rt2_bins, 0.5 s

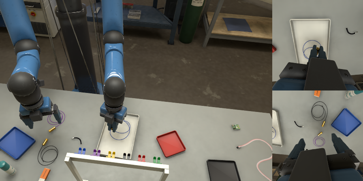R 564 -140 132, 0 0 -100, 0 -100 0, 94. L 612 115 71, 14 -10 -98, -58 -82 0, 10. Base. Camera 1026 79 815, -61 19 -77, 24 97 5

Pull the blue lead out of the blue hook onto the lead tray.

0 128 128 128 128 128 128 0 153 120 98 144 150 129 255 128 128 128
